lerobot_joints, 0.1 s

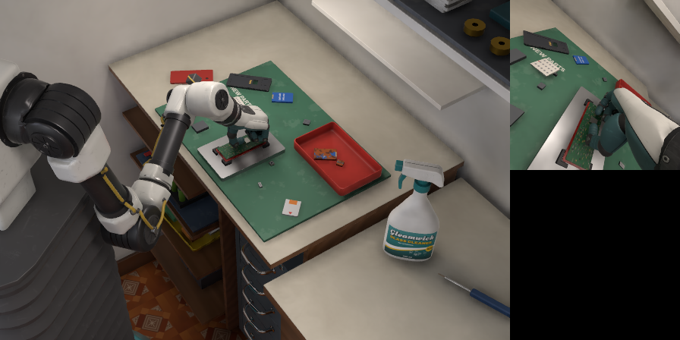R joints 6 8 106 -14 -82 36, 455 -330 924, 0 0 -100, 81 -59 0, 9, tips 18 30 106, 18 64 107, 6 43 74, -10 40 66, -22 39 60. Torso joints 442. Base. Camera -716 -800 2172, 64 25 -73, 35 -94 -1
{"j1.pos": 6.4, "j2.pos": 8.1, "j3.pos": 105.9, "j4.pos": -13.6, "j5.pos": -82.1, "j6.pos": 35.8, "grip.pos": 9, "thumb_x.pos": 17.5, "thumb_y.pos": 30.2, "thumb_z.pos": 106.2, "index_x.pos": 17.6, "index_y.pos": 64.2, "index_z.pos": 107.5, "middle_x.pos": 6.3, "middle_y.pos": 43.5, "middle_z.pos": 74.3, "ring_x.pos": -9.7, "ring_y.pos": 40.4, "ring_z.pos": 65.9, "little_x.pos": -21.6, "little_y.pos": 39.2, "little_z.pos": 59.6, "t1.pos": 442.1, "forward.pos": 0.0, "left.pos": 0.0, "turn_left.pos": 0.0}

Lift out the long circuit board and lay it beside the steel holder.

{"j1.pos": 6.1, "j2.pos": 8.0, "j3.pos": 105.4, "j4.pos": -13.8, "j5.pos": -81.4, "j6.pos": 36.0, "grip.pos": 9, "thumb_x.pos": 17.6, "thumb_y.pos": 30.5, "thumb_z.pos": 106.5, "index_x.pos": 17.5, "index_y.pos": 64.3, "index_z.pos": 107.5, "middle_x.pos": 6.3, "middle_y.pos": 43.5, "middle_z.pos": 74.7, "ring_x.pos": -9.8, "ring_y.pos": 40.1, "ring_z.pos": 65.7, "little_x.pos": -21.4, "little_y.pos": 39.2, "little_z.pos": 59.6, "t1.pos": 442.1, "forward.pos": -0.1, "left.pos": -0.1, "turn_left.pos": 0.0}
